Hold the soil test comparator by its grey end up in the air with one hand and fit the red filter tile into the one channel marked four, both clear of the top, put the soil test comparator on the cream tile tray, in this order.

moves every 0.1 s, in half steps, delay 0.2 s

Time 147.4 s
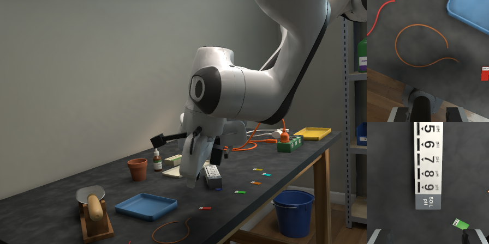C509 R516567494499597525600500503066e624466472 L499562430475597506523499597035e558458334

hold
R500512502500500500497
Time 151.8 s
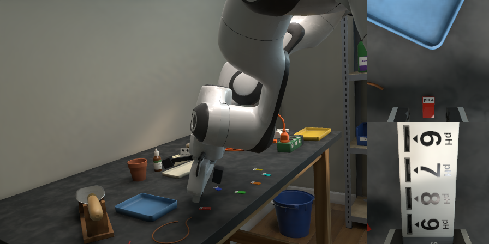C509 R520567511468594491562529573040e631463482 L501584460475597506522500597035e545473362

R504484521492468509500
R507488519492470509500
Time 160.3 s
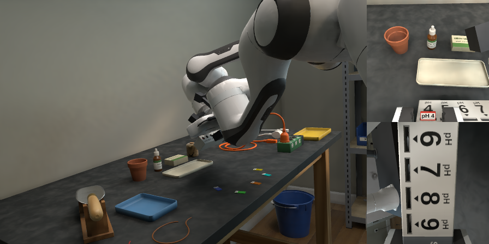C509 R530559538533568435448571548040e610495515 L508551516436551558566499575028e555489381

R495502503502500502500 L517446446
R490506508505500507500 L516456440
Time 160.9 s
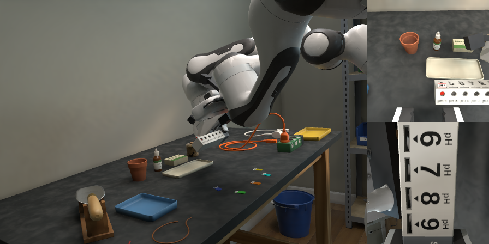C509 R528561540530573438444566551040e610495514 L512537502436551558567498574028e558474367

R463520536524502526500
R465520537525502529500
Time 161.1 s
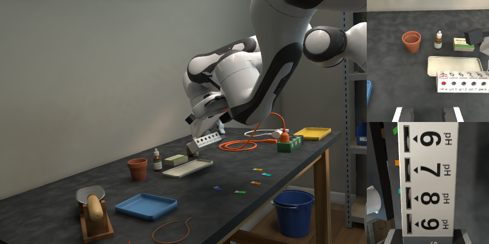C509 R524563543523580444440557556040e611493513 L513536501436551558567498575028e558473365

R463520536525502529500
R464520534526502527500
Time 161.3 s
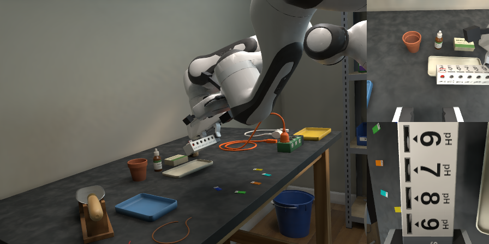C509 R520565547515586451435546561040e611491512 L513536501436551558566498575028e558473365

R463520536526502527500
R464520534526502527500
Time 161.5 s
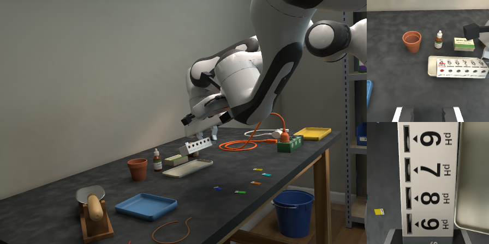C509 R516567551505591460431533565040e612489511 L513536501436551558566498575028e558473365

R469528529522500524500
R474536522517500519500
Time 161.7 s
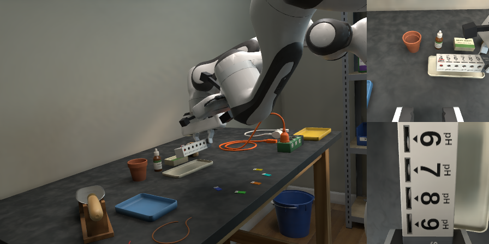C509 R512570555496595468429520568040e613488511 L513536501436551558566498575028e558473365

R485536514510502512500
R495530505
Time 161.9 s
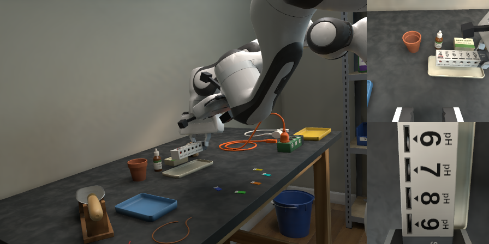C509 R509573558488596477428507569040e613488510 L513536501436551558566498575028e558473365

R500518500502500502500
hold
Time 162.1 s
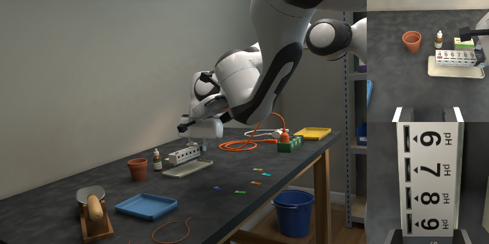C509 R507577560483597481428501569040e612489511 L513536501436551558566498575028e558473365

hold
hold
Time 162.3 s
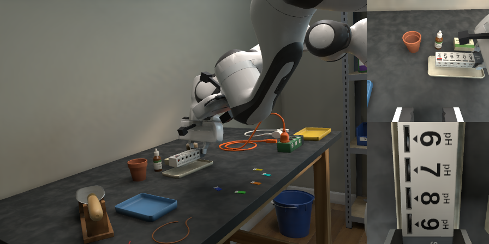C509 R507579560482597481428500569040e612489511 L513536501436551558566498575028e558473365

R500510500
R500520500
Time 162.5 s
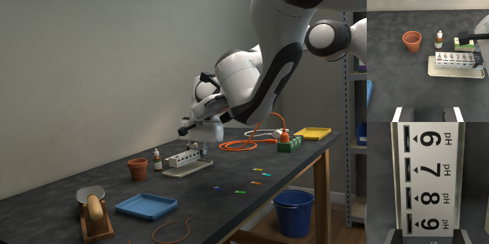C509 R507579560482597482428500569040e612489511 L513536501436551558566498575028e558473365

R500530500
R500530500
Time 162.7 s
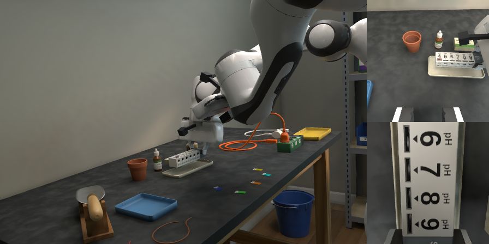C509 R507579560482597482428500569040e612489511 L513536501436551558566498575028e558473365

R500524498
R500516500
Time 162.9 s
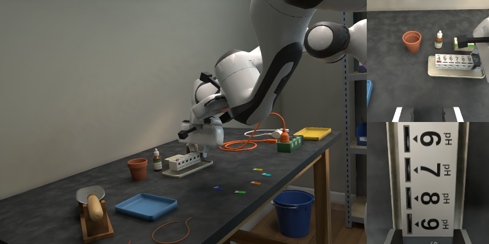C509 R507583560482597481428500569040e611491512 L513536501436551558566498575028e558473365

R500506500
hold
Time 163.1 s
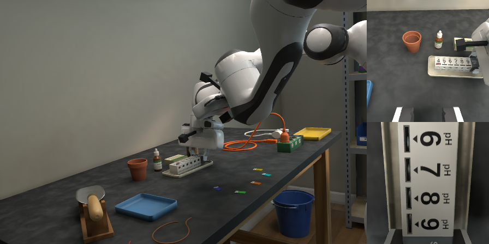C509 R507586560482597481428500569040e611492512 L513536501436551558566498575028e558473365

hold
R500502500500500498510
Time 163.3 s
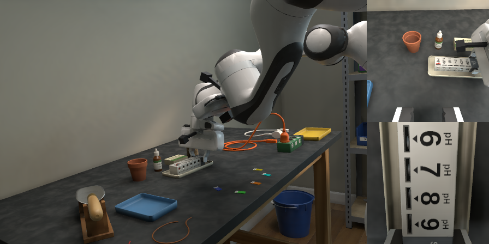C509 R507586560482596481428500569040e611492513 L513536501436551558566498575028e558473365

R500502500500500498509
hold
hold
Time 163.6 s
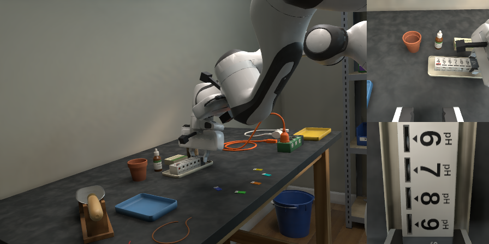C509 R507586560482597481428500569040e611492513 L513536501436551558566498575028e558473365

hold
hold
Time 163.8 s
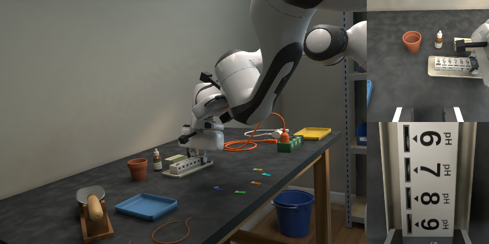C509 R507586560482597481428500569042e611492513 L513536501436551558566498575028e558473365

R500498500
R500488500
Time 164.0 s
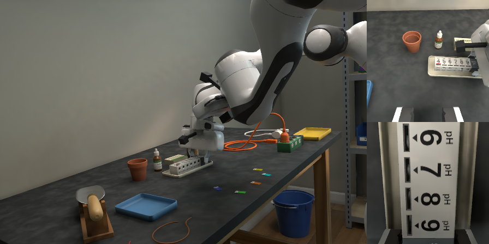C509 R507587560482597481428500569049e610492513 L513536501436551558566498575028e558473365

R502474500
R506450501
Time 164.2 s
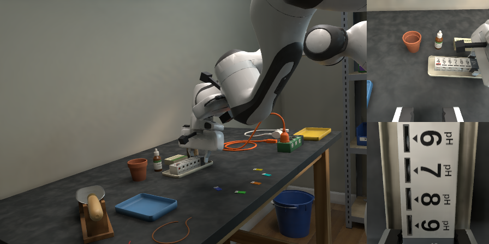C509 R507586560483597481428501569049e610492513 L513536501436551558566498575028e558473365

R514434498
R529424487
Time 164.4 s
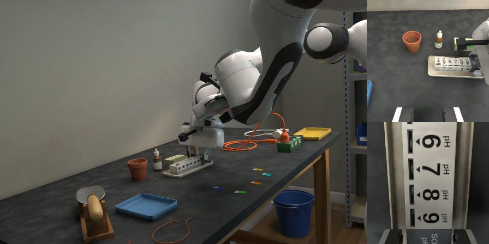C509 R507583560482597481428500569049e611491512 L513536501436551558566498575028e558473365

R541422477
R547428474
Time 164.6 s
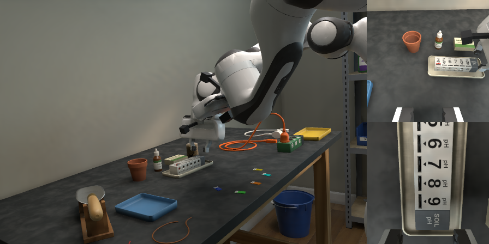C509 R509575560482597481428500570049e614487511 L513536501436551558566498575028e558473365

R545440475
R532458481
